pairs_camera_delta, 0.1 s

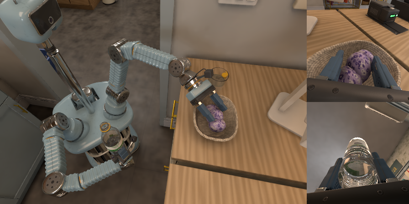R -141 161 630, -2 -55 -83, -73 -57 39, 58. L 236 41 622, 60 79 -12, -78 53 -33, 60. Camera 1542, -3 -55 -83

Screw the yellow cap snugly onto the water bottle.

R: position x=+0 y=+0 z=+0 rotation rx=-0.1 ry=+0.1 rz=+0.0 grip=-5 | L: position x=+0 y=+1 z=+0 rotation rx=+0.2 ry=+0.0 rz=-0.2 grip=-3
